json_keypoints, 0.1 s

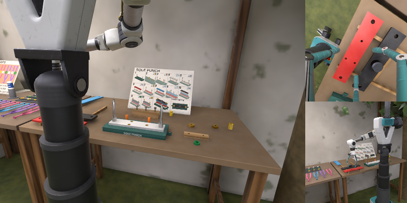R 256 281 67, 0 -1 -100, 100 2 0, 106, tips 0 -60 200, 52 30 200, -51 30 200. Base. Camera -311 -327 351, 93 23 -29, 25 -97 4
{"arm": {"points": [256.5, 281.5, 187.1, 193.3, 279.5, 67.2, 319.7, 281.6, 67.1], "thumb": [0.0, -59.5, 199.7], "index": [51.8, 30.0, 199.8], "middle": [-51.4, 29.8, 199.7]}, "base": [0.0, 0.0, 0.000]}

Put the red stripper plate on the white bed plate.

{"arm": {"points": [254.5, 285.1, 173.5, 191.7, 282.7, 53.3, 318.2, 287.3, 53.7], "thumb": [0.0, -59.7, 199.7], "index": [52.1, 30.2, 199.8], "middle": [-51.7, 29.9, 199.7]}}
